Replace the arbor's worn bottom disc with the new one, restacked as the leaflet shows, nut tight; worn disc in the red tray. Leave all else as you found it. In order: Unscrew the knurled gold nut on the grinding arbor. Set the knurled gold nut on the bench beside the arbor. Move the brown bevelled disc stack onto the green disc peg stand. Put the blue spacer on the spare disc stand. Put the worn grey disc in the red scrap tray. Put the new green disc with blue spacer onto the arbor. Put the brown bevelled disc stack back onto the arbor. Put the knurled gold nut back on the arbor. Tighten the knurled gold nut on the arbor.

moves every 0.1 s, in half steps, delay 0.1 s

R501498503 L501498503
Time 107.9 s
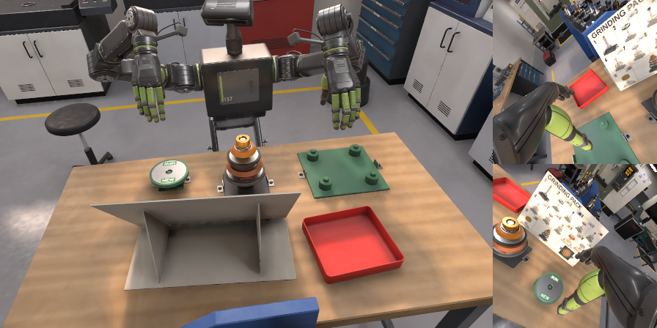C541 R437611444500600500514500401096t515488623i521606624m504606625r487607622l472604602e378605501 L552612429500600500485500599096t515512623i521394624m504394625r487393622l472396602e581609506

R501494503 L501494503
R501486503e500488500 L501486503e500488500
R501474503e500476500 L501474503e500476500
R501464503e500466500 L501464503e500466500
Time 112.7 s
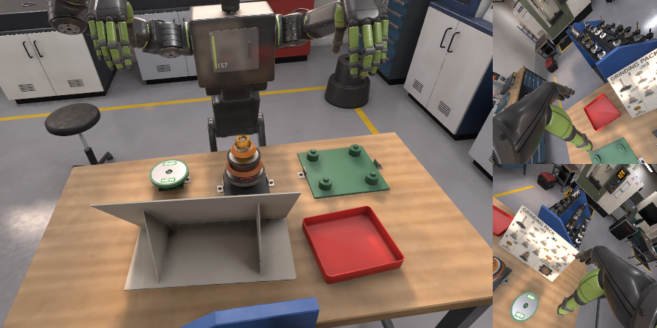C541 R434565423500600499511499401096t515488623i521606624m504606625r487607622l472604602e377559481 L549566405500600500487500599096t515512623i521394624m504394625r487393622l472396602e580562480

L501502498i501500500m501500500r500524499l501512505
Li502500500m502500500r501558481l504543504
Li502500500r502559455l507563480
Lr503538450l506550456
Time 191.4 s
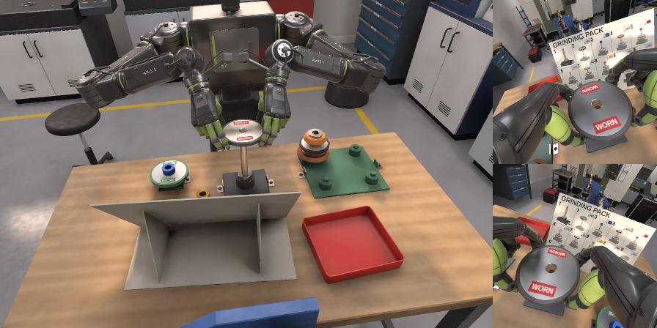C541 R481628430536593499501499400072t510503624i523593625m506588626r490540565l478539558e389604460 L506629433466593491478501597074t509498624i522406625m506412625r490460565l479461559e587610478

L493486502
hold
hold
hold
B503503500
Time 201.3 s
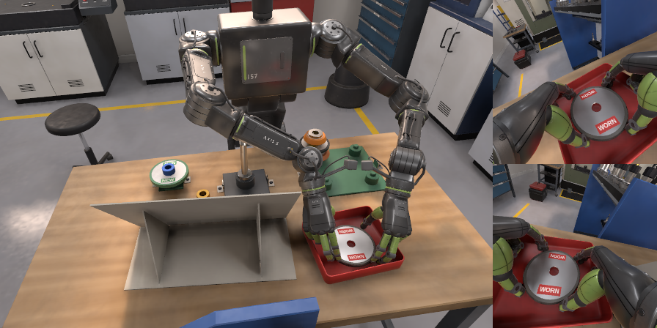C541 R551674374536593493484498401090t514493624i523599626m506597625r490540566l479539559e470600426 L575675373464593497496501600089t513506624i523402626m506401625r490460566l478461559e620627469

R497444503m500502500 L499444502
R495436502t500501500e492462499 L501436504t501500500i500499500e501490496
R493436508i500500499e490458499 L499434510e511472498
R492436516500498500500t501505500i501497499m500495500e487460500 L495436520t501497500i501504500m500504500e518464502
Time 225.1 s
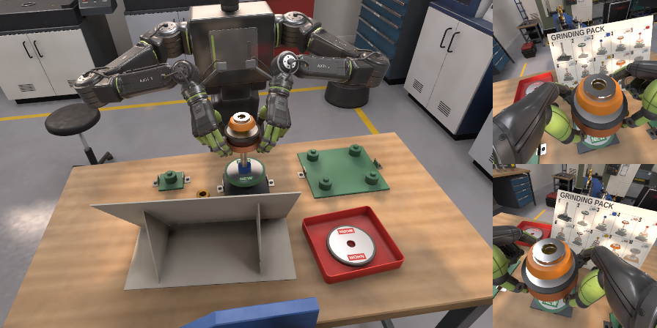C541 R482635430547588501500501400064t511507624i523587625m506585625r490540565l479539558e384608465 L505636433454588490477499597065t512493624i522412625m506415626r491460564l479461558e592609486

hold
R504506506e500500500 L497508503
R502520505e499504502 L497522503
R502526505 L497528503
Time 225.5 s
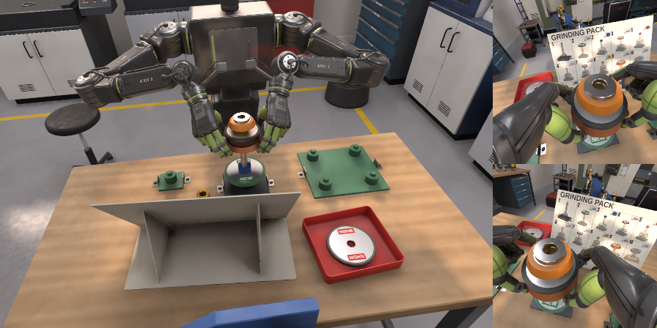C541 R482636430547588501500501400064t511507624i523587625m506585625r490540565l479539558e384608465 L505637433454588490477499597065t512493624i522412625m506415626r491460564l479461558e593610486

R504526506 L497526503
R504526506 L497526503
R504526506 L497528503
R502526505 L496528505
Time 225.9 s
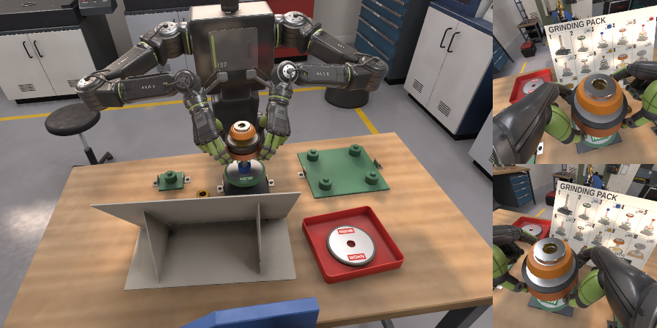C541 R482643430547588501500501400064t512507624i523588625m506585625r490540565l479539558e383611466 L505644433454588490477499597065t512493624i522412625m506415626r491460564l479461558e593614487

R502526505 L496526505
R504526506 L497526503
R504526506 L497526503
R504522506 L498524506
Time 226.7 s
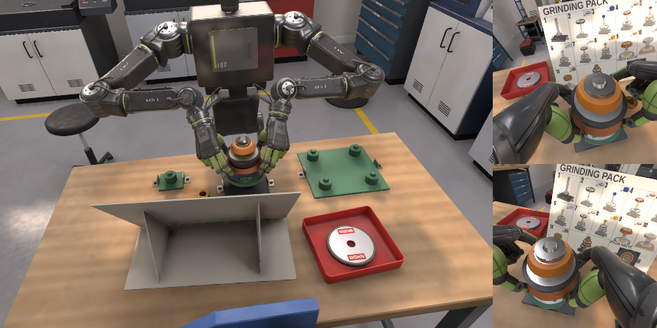C541 R482656430547588501500501400064t512507624i523588625m506585625r490540565l479539558e383618469 L505656433454588490477499597065t512493624i523412625m506415626r491460564l479461558e593621490

R478500501t500499500i500501500m500501500 L521502505t502501500i501501500m500498500r500500501l500500501
R470496500t499498500i500502500m500502500 L530496506t501501500i501500500m500497500
R469498498t500498500i500501500m500503500 L528498505m500497500r500500502
R482498498t501499500r500500501l500500501 L518500504t500501500
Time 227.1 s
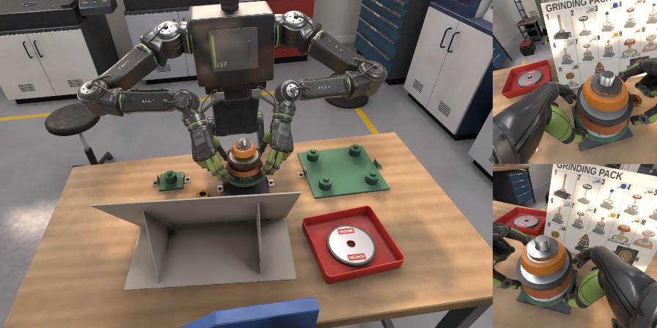C541 R478657430547588501501500400066t513507624i523589625m506586625r490540565l479539558e379617472 L508658434454588490477499597066t515493624i524412625m506413626r491460565l479461559e596620493

R494498500t502499500i501499500
Rm500501500
hold
Rt501500500
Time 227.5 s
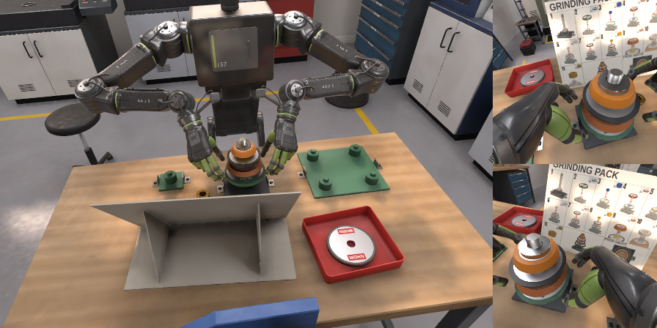C541 R475657430547588501501500400068t514505624i524589625m506588625r490540566l479539559e377617473 L511658434454588490477499597067t515494624i524412625m506412625r491460566l479461559e597620495

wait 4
R501498503 L502498501
R504498501
hold
L501498503
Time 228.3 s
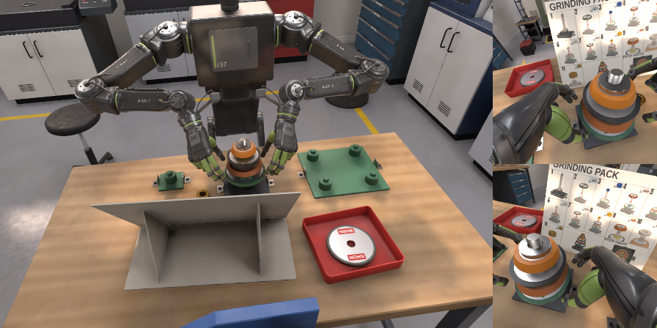C541 R475657430547588501501500400068t515505624i524589625m506588625r490540566l479539559e378617473 L511658434454588490477499597067t515494624i524412625m506412625r491460566l479461559e597620495

hold
R499498504
R495498502t500506500i500494500m500495500 L509490503t500498500i500502500m500501500r499500499
R487494500e487488506 L526478505
R478494497i500495500m500495500e481486512 L548464508
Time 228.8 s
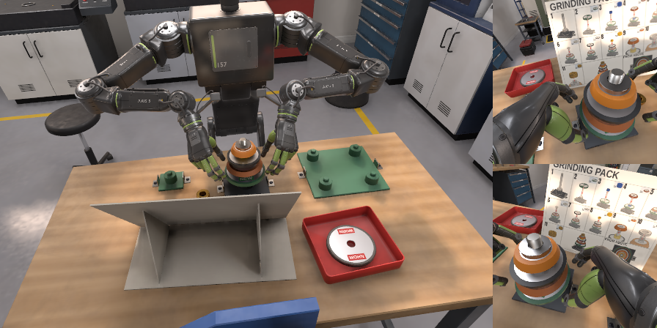C541 R475657430547588501501500400066t515506624i524587625m506587625r490540566l479539559e377617473 L512657434454588490477499597067t515494624i524412625m506412625r490460566l479461559e598619495

R468496493i500499500m500499500e479488518 L569452515i500502500m500501500r500500499
R470498494499496502500t500499500i500499500e481488517 L571454521t500499500r501500500
R480498495497490508500t500501500m500499500 L557470520
R487502494496484511500 L550480520m500502500r500500501
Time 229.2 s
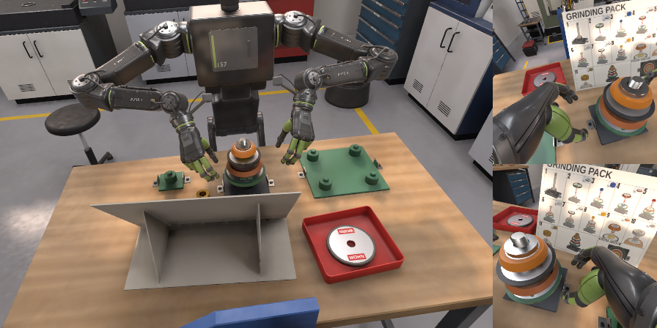C541 R470657428547588501502500400057t515511624i524583625m506583626r490540566l479539559e373614476 L524649437454588490477499597064t515492624i524415625m506413626r490460565l479461559e607612505

R489504490494478517500t500501500 L557486526
R489508490493474521500 L566486536
R491510490493472521500 L570488541
R493510491491470520500 L570490543
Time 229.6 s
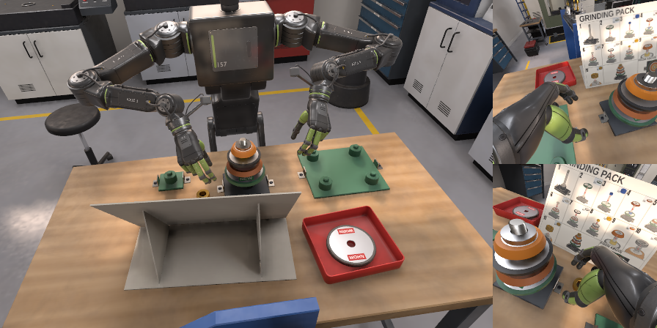C541 R466658426535593504517498402056t515511624i524582625m506582626r490540566l479539559e373611476 L537646442454588490477499597062t515492624i524415625m506415626r490460566l479460559e614607519

R491512489490470522500 L570490541
R492516487492472523500 L570490541
R492518487493472521500 L570490541
R491514489493472521500 L568490541
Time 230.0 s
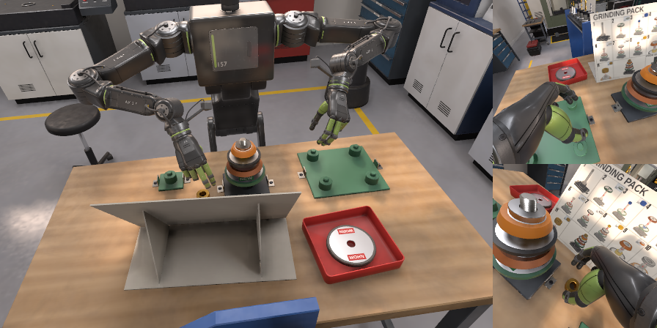C541 R464662423519598504539496408056t515511624i524582625m506582626r490540566l479539559e374609474 L552644451454588490477499597062t515492624i524415625m506415626r490460566l479460559e618599539

R491514490493472521500e511488487 L565490539
R493512491492478516500e511486487 L556492534
R494510494494484513500e507494492 L542494525
R497504497497490508500 L524496515
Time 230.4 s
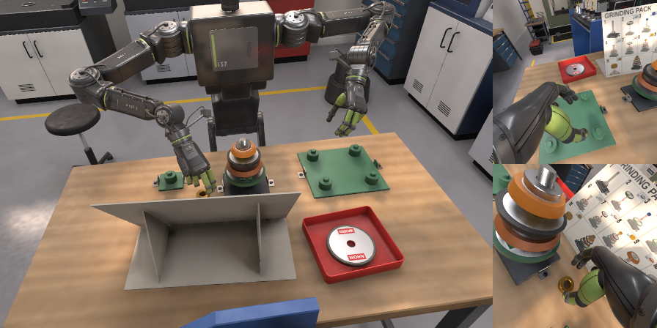C541 R462665421504600501556499417056t515511624i524582625m506582626r490540566l479539559e377607471 L566642459454588490477499597062t515492624i524415625m506415626r490460566l479460559e617592556

L508496507
hold
R497498501
L497498501498500499500
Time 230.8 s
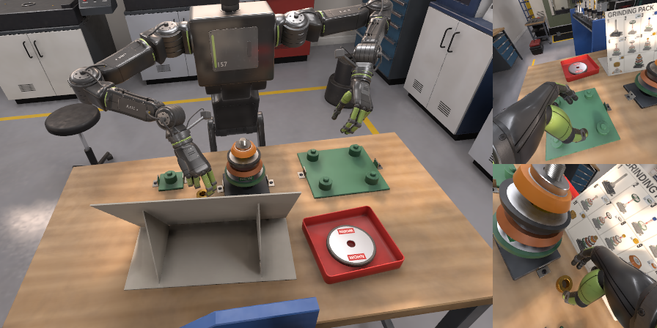C541 R462666420500600500560500420056t515511624i524582625m506582626r490540566l479539559e377607470 L570642461454588490477499597062t515492624i524415625m506415626r490460566l479460559e616591559

hold
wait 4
L497498503
R497498503
hold
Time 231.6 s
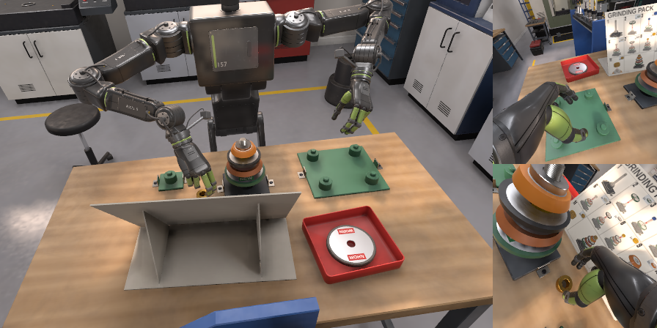C541 R462666420500600500560500420056t515511624i524582625m506582626r490540566l479539559e377607470 L569642461454588489477500597062t515492624i524415625m506415626r490460566l479460559e616591560

hold
hold
R496514501
R491530501
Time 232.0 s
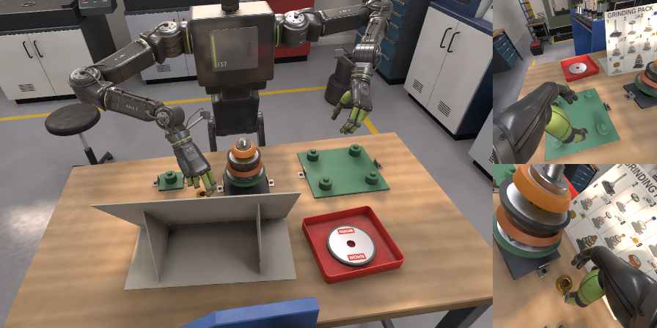C541 R461666420500600500560500420056t515511624i524582625m506582626r490540566l479539559e377607471 L569642461454588489477500597062t515492624i524415625m506415626r490460566l479460559e616591560

R490538503
R490536503
R493532502
R496522501
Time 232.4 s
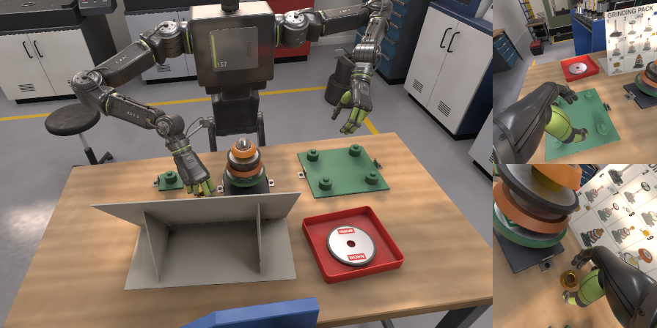C541 R460674420500600500560500420056t515511624i524582625m506582626r490540566l479539559e377610471 L569642461454588490477500597062t515492624i524415625m506415626r490460566l479460559e616591560

R499510502
hold
hold
Rt500506500i500494500m500494500
Rt500512500i500488500m500488500
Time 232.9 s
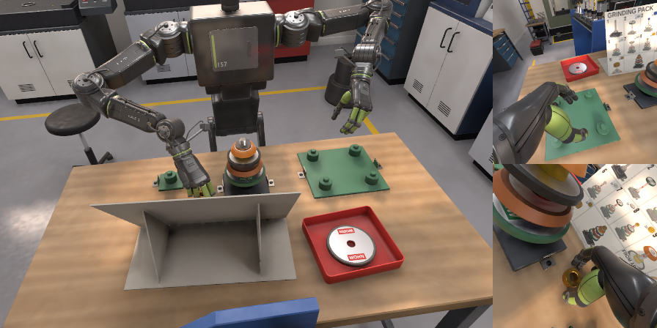C541 R460677420500600500560500420056t515511624i524582625m506582626r490540566l479539559e377612472 L569642461454588489477500597062t515492624i524415625m506415626r490460566l479460559e616591560

Rt500512500i500488500m500488500
Rt500505500i500498500m500497499
Rt501517496i499493498m500492497r500500498l500500498
Rt503533489i498485496m500485494r500500497
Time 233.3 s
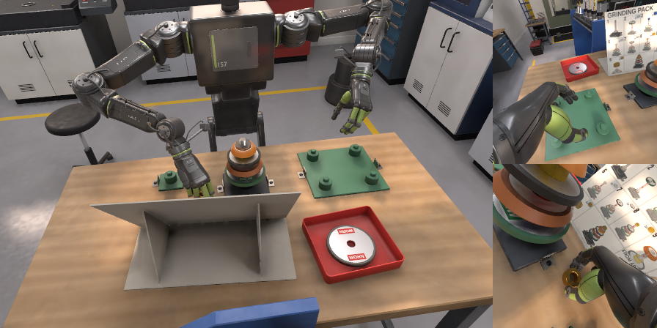C541 R460677420500600500560500420036t515521624i524572625m506572626r490540566l479539559e377612472 L569642461454588489477500597062t515492624i524415625m506415626r490460566l479460559e616591560

Rt505541483i498479494m499480492l501500497
Rt504538484m499480492r500500497
Rt504538484i497479494m499478492r500500497l501501498
Rt504534487i497481495m500481493l500500498
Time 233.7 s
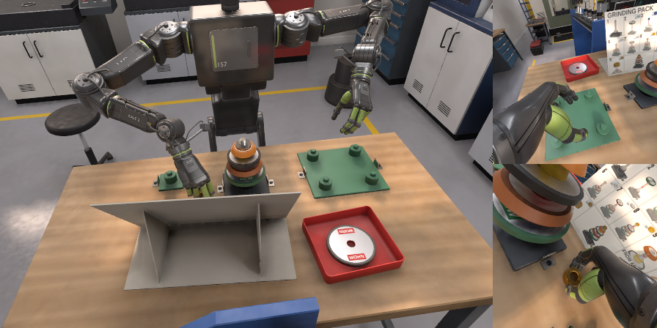C541 R460677420500600500560500420031t515525624i525571625m505571625r491540562l479539556e377612472 L569642461454588490477500597062t515492624i524415625m506415626r490460566l479460559e616591560

Rt503528490i497484496m500485495r499500497l500500498
R497496501t502522494i498488498m501489497l500500498
R497482501t501514497i498493499m501493498r500501497l500501498
R499466502499498502500t501509498i499494499m501494499l500501498
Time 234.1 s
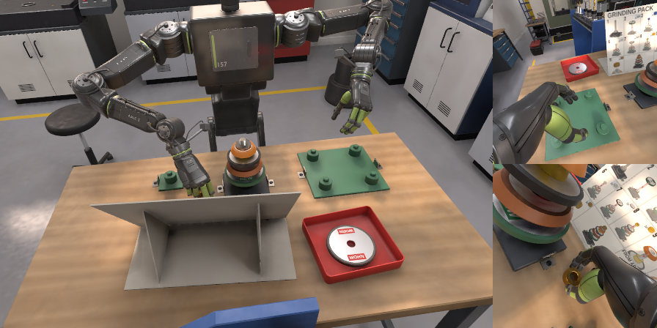C541 R460677420500600500560500420031t515524624i524571625m505571625r490540559l479540554e377612472 L569642461454588490477500597062t515492624i524415625m506415626r490460566l479460559e616591560

R499450502t501507499i499496499m500496499r500501498l500501498
R499440502t501505499i499497499m500497499r499501499l500501499
R499432502t501507498m500495498r499502500e492464499
R499426502t501512498i499495499m500494498r500502500
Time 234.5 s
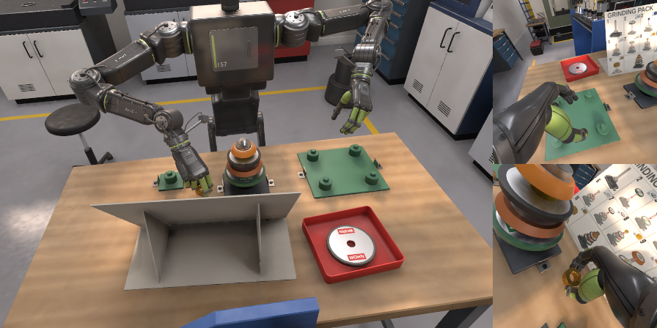C541 R460667420499600500560500420034t515522624i524571625m506571626r490541557l478541552e376608472 L569642461454588490477500597062t515492624i524415625m506415626r490460566l479460559e616591560

R497422501t501518496i499492499m500492498
R499420502500496500500t502526492i499488497m500488496
R499420502500478500500t502526492i499487497m500487496r500500499
R499422502500454500500t501524493
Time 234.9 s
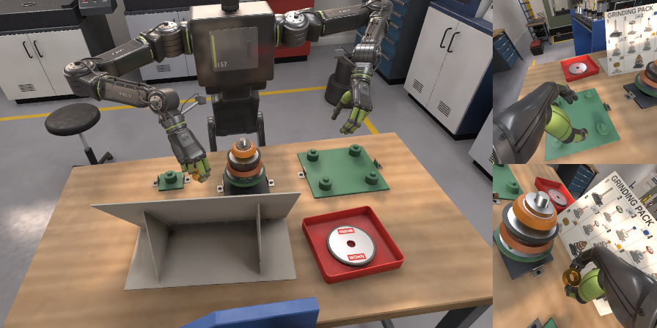C541 R460652420499600500561500421032t515524624i524571626m506571625r490543557l478541552e375601471 L569642461454588490477500597062t515492624i524415625m506415626r490460566l479460559e616591560

R504426501501434498500t501521494i498488497m500488496
R508434503501420498500t501518496i498490498m500490497l500501499
R514438507501408498500t501515497i498492498m500492498
R526436511500398500500t501512497i499493498m500493498
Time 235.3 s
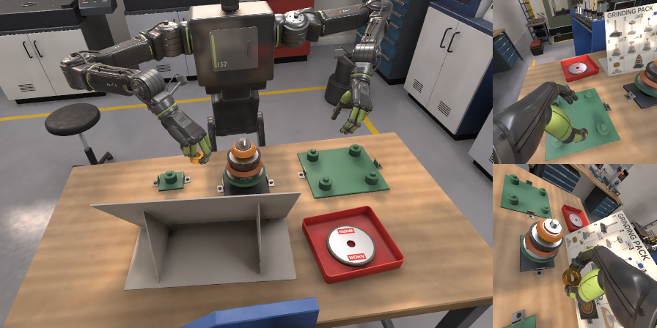C541 R461636420499600500589501455032t515524624i524570625m506571625r490543556l478542551e376596471 L569642461454588489477500597062t515492624i524415625m506415626r490460566l479460559e616591560

R539440516500392500500t501511498i499495499m500494499e580486441 Le500498500
R552450520501388498500t501510498m500495499e603482436
R562466524501388498500t501511498m500494498e621486438 Le501508498
R569486526500390500500m500493498e638492444
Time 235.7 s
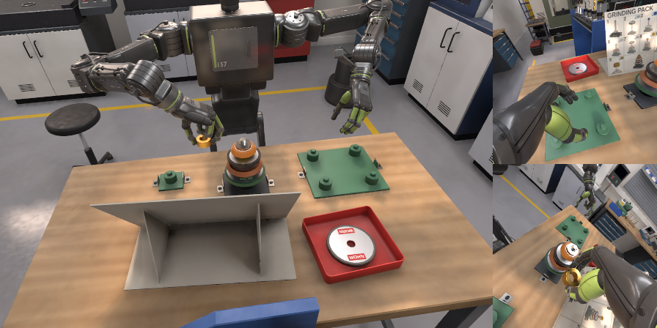C541 R468624423500600500595500531033t515523624i524570625m506571626r490543556l478542551e391593459 L569642461454588489477500597062t515492624i524415625m506415626r490460566l479460559e616590560

R569498528499390502500e646492458
R565500527499390502500m500494498e646480475
R553504523500398500500e633462489
R538506518500410500500e611448503
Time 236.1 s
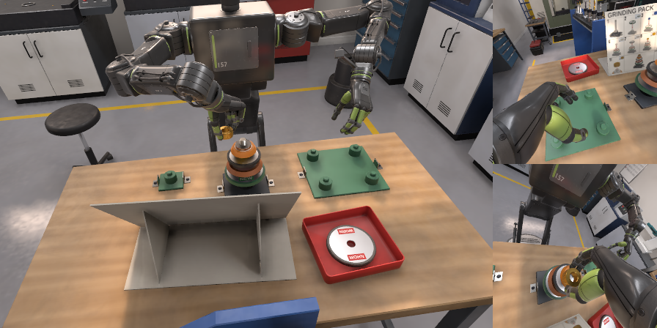C541 R483623428500600500542500591033t515522624i524570625m506571626r490543556l478542551e421591450 L570642461454588490477500597062t515492624i524415625m506415626r490460566l479460559e616592560

R527506514500420500500e593430518
R518510510498430499500e586426521
R511512506498440499500e570444524
R505512504500458500500e549474517
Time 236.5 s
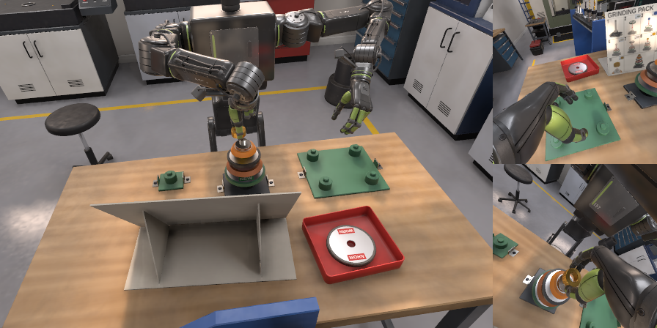C541 R491625431500600500482500598033t515522624i524570625m506571626r490543556l478542551e441577453 L570642461454588490477500597062t515492624i524415625m506415626r490460566l479460559e616591560

R501506503e525494509
R497500501500496500500
hold
hold
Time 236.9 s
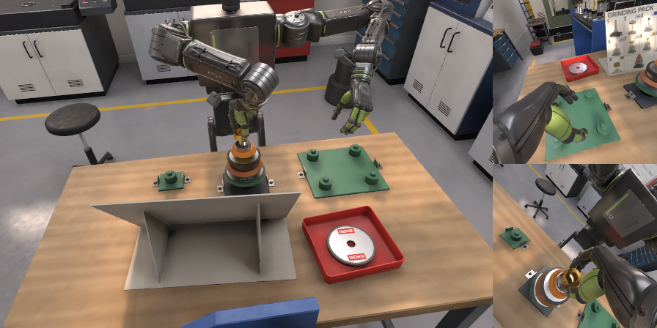C541 R492627431499600500464500593033t515522624i524570625m506571626r490543556l478542551e447574455 L570642461454588490477500597062t515492624i524415625m506415626r490460566l479460559e616592560

hold
hold
hold
R501504503
R503510503499500497500
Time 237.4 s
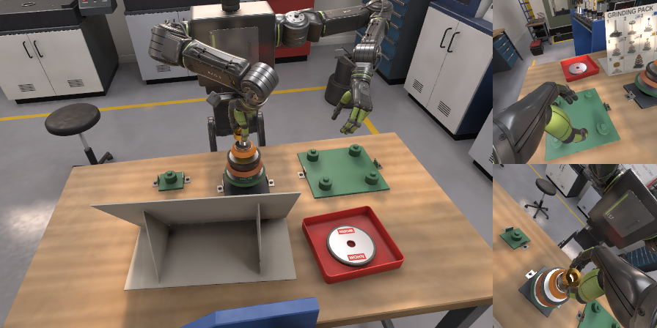C541 R492627431499600500464500593033t515522624i524570625m506571626r490543556l478542551e447574455 L570642461454588489477500597062t515492624i524415625m506415626r490460566l479460559e616591560

R503512503e499518496
R499512502e500522494
R497514503e502520494
R497512503e501516496
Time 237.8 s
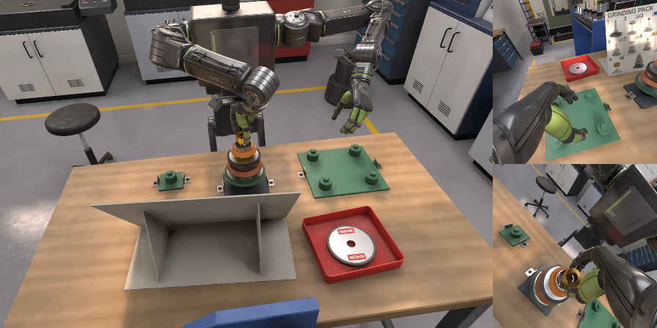C541 R493630431500600500464501593033t515522624i524570625m506571626r490543556l478542551e447577454 L570642461454588489477500597062t515492624i524415625m506415626r490460566l479460559e616591560

R497508501t502512498i499494499
Rt502513497m500493498
hold
Rt502511498
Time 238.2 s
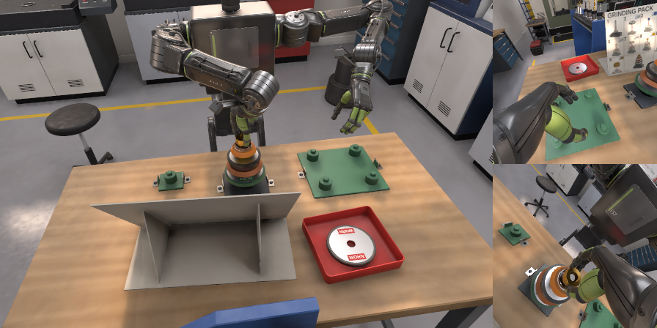C541 R493632431500600500464500593033t515523624i524571626m506572626r490543556l478542551e447579453 L570642461454588489477500597062t515492624i524415625m506415626r490460566l479460559e616592560

R496498501500504500500
R496498501500524500500
R496498501500550500500
R494498500500580500500e439496492
R494500500500602500500e410502490
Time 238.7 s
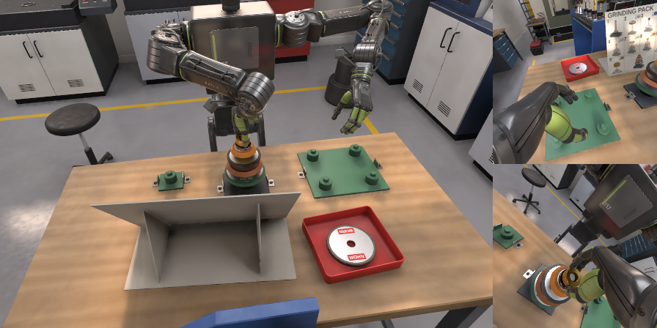C541 R493632431500600500481500598033t515523624i524571626m506572626r490543556l478542551e443579452 L570642461454588489477500597062t515492624i524415625m506415626r490460566l479460559e616592560

R493498502500612500500e386518492
R491498501500614500500
R493498502500616500500
R493498502500616500500t503510498m499493498e395470527
